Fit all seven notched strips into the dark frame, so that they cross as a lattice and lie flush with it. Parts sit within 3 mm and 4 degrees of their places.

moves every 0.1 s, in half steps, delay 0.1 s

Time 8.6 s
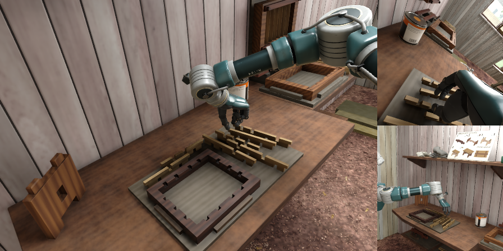C532 R526615422505600504578493563017t515531624i524563626m506562625r490540566l478539560e579540387

R490524502502474500500
R496514500500488500500
hold
hold
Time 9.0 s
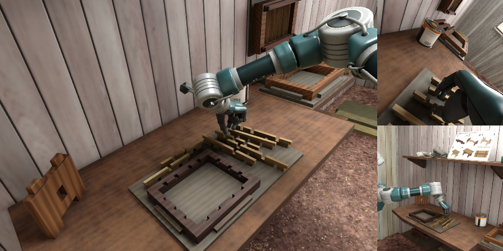C532 R524619423505600505566493575017t515531624i524563626m506562625r490540566l478539560e580541387

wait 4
R502496496
hold
hold
hold
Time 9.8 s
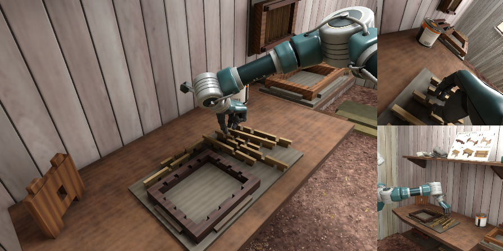C532 R524618423505600505567493574017t515531624i524563626m506562625r490540566l478539560e581541387

R500510500
R502522500
R502526498
R500522498
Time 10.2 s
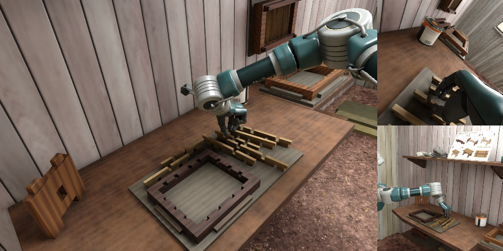C532 R524621423505600505567493574017t515531624i524563626m506562625r490540566l478539560e580542387

R500518496
R498514496
R496512492
R493510488t500503500i500497500m500497500
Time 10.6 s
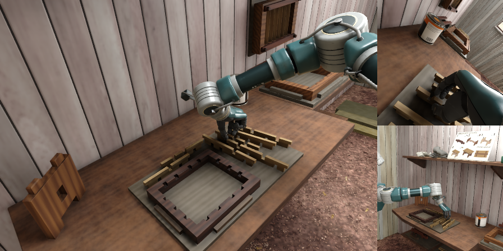C532 R524625423505600505567493574017t515531624i524563626m506562625r490540566l478539560e579544387

R493506488t500505500i500494500m500495500
R494504490t500505500m500495500
R500502498t500505500i500494500m500495500
R504500502t499500500i500497500m500499500
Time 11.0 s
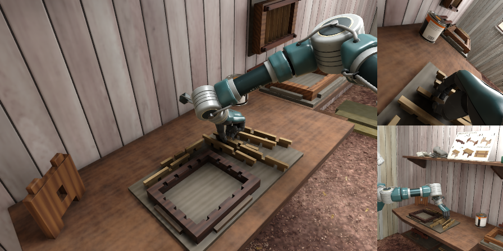C532 R523626421505600505567493574009t515534625i524558626m506558626r490540566l478539560e578544387

Rt500505498i499497499m500498499r500500499l501500499
Rt501511496i499496497m500496497r500500497l501500497
Rt501514495i499495497m500495497
Rr500500497l501500497
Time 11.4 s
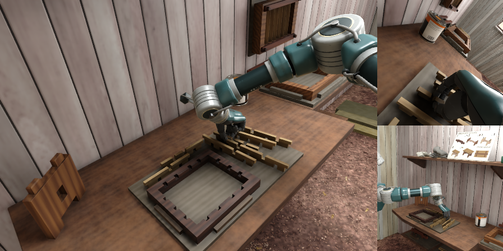C532 R523627422505600505567493574006t515536624i524556626m506557625r490540565l479539558e578545387

R502498498i499494498m500494497r500500497l501500498
R502492498t501511497l500500498
R502480498r500500497l500500498
R500456498
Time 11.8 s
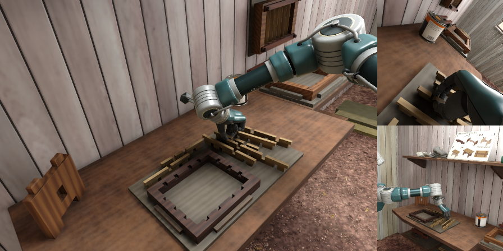C532 R523626422505600505567493574005t515537624i524557625m507557625r490540561l479539555e578544388

R500428498r500501497l500501498
R500420492500506500500
R499432486500516500500
R495456478500532500500r500501498l500501498
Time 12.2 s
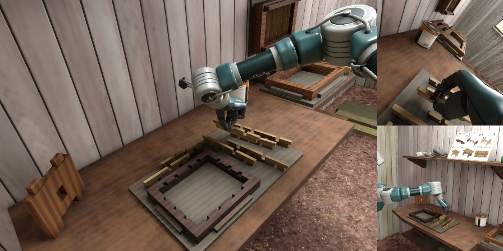C532 R523615422505600505568493573005t515537624i524557625m507557625r490541558l479540553e581540387

R491472472500546500500e460486494
R490482466500558500500e450496494
R490486462500564500500t502511496r499501499l500501499e452502494
R490492458500568500500e454508494
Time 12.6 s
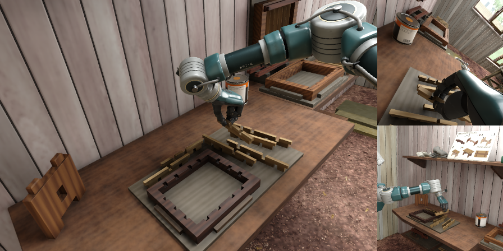C532 R522607416506600503589493545005t515537624i524557625m507557625r490541556l478541551e575537386

R490496458500570500500e454502492
R490498458498570500500e460502492
R490496458498570502500e470506495
R490496458498570500500e480514497
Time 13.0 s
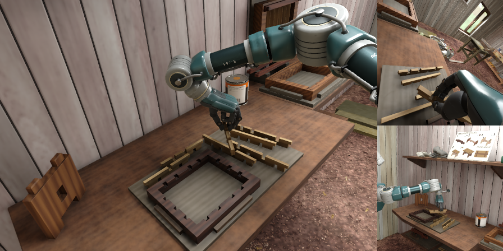C532 R519607408507600500600493499005t516537624i524557625m507557625r490542556l478542551e566538385

R492498458500570500500e488512499
R492500458500568500500e498510500
R490498460500568502500
R490498460498570502500
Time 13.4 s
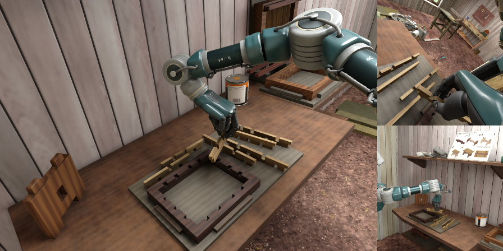C532 R517607400506600497588494452005t516537624i524557625m507557625r490542556l478542551e563540384

R492500458498570500500
R492500458498570500500
R492500458500570500500
R490500458500570502500
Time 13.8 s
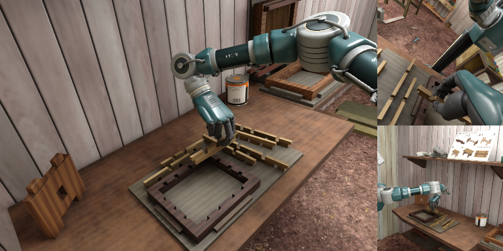C532 R515607392504600494554493416005t516537624i524557625m507557625r490542556l478542551e568542386

R492500458500570502500
R492500460498570502500
R492500460498570502500
R490502458500570502500
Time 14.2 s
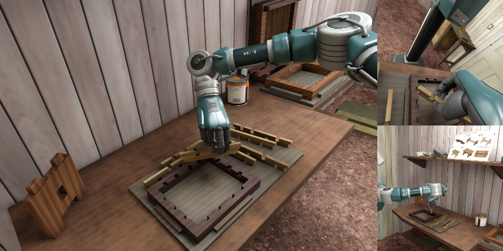C532 R513607384501600493509493401005t516537624i524557625m507557625r490542556l478542550e579543387

R490504456500570502500
R490506458500570502500
R492508458500570502500
R492512460500566502500
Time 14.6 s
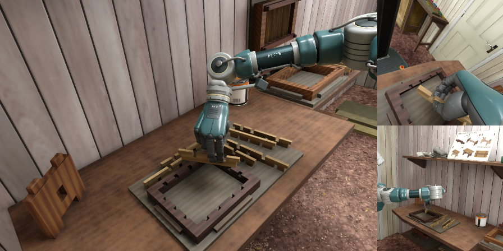C532 R511608377498600493466493406005t516537624i524557625m507557625r490542556l478542550e593544387

R492516464500560502500e552500490
R493524470500548500500e536500492
R493530476500536502500
R497528484500524502500
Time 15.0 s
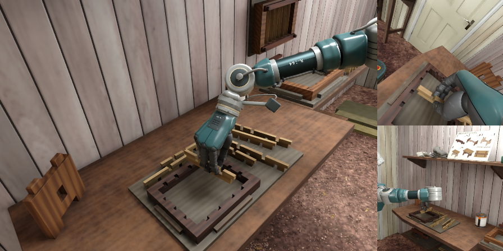C532 R509612370495600495429493430005t516537624i524557625m507557625r490542556l478542550e604545385

R500516492
hold
hold
hold
R502500496
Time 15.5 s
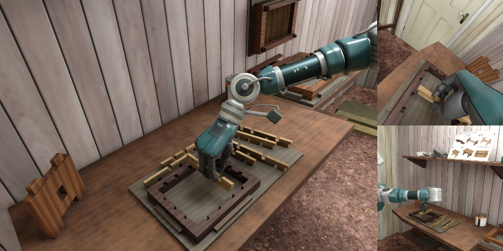C532 R508615368494600495424493436005t516537624i524557625m507557625r490542556l478542550e605546385

R500506496500500498500
R500510498
R500512498498500498500
R500512498498498498500
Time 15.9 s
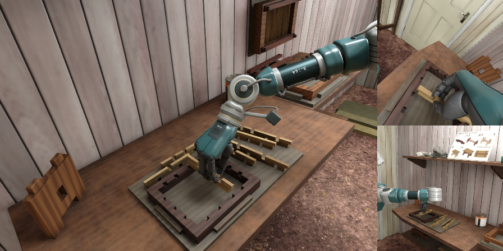C532 R508617368495600495424493436005t516537624i524557625m507557625r490542556l478542550e605546385

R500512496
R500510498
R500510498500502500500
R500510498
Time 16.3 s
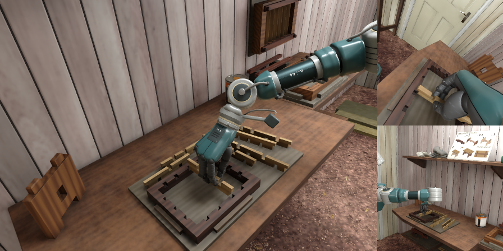C532 R508619368496600494424493435005t516537624i524557625m507557625r490542556l478542550e603546386

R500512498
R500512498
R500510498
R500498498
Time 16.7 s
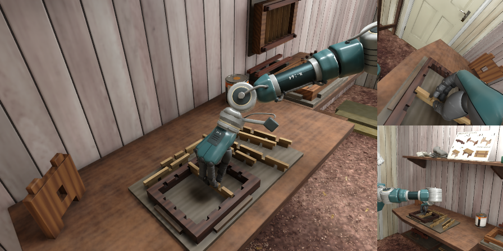C532 R508621368496600494424493436003t516538623i524556625m507555624r490542556l478542550e603547386

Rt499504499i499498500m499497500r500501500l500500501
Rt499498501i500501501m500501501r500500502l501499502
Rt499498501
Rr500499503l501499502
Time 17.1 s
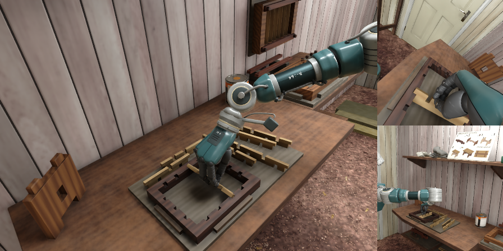C532 R508621369496600494424493436000t516543622i523553625m506553624r490542557l478541552e603547386

Rt500501500i500499500m500499500
Rt500501500l501500501
R500496498502500498500t500499500i500500499m500501500r500500502l501500502
R496492498506500494500t500494501i500505500m500506501r500500503l500500503
R490490498511500487500t500489502i501510501m500510502r500500504l501498505
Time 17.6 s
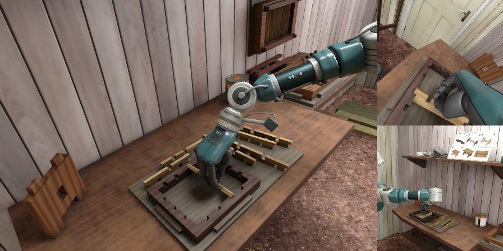C532 R508621369496600494424493436000t515542623i523553625m506554624r490541560l479541554e603547386

R482490501519498481500t500489502i501510501m500509501r500500503l500499504e458484506
R478492503523498475500r500500502l500499503
R476496505527498473500r500500502
R474500505529498471500
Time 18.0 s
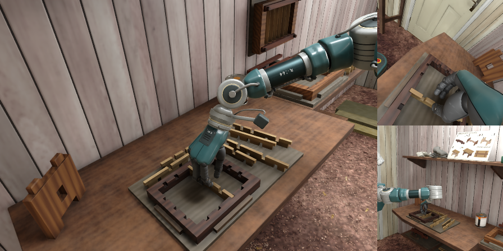C532 R506620370509599505425510435018t515531624i524563625m506564625r490541564l479539559e595543387

R474504503529498471500r500499501
R474506503527498473500r500499501
R478508503527498473500
R482508503523498477500e431494489
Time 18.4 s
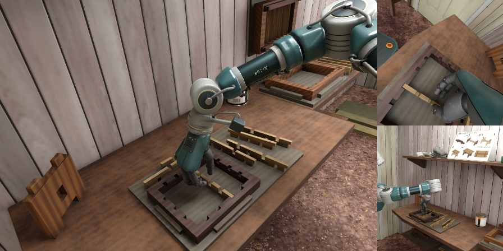C532 R501620372528593524430537438019t515530625i524564625m506564625r490541566l478539559e577535386

R484508501517498483500e448506492
R492506500510500490500e470508495
R498502498506500496500
hold
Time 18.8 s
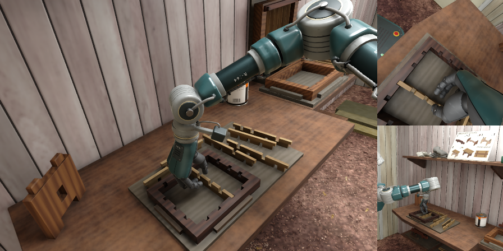C532 R498622373540585535437553443020t515530625i524564625m506564625r490540566l478539559e566534384

hold
R500498498
R500494498
R500484498
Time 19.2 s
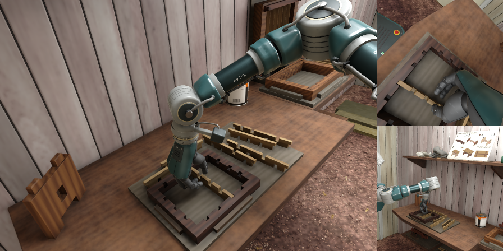C532 R499622373540584536437554444020t515530625i524564625m506564625r490540566l478539559e566534384

R504472500500496500500
R510462504498486502500
R519460511496472502500
R527466521494458504500
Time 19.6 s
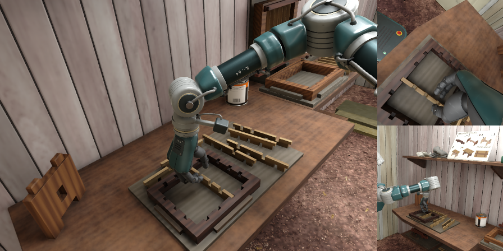C532 R499617374538585537439553441020t515530625i524564625m506564625r490540566l478539559e568533384

R535476528492446504500
R542486532490436504500
R544492534488432505500
R544494536486430503500
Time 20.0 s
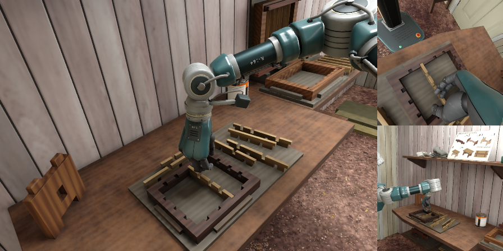C532 R506612381517589543467546418020t515530625i524564625m506564625r490540566l478539559e579535386

R542494538486430503500
R542496538488430501500e528514503
R542498538488430499500e518508501
R542498540488428497500
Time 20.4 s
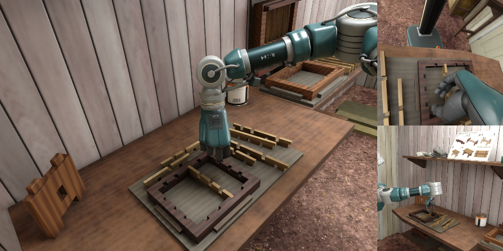C532 R514611388496593537510537408020t515530625i524564625m506564625r490540566l478539559e587539387

R540498540488428495500
R540498540490430492500
R540498538492430490500
R540500538492430490500
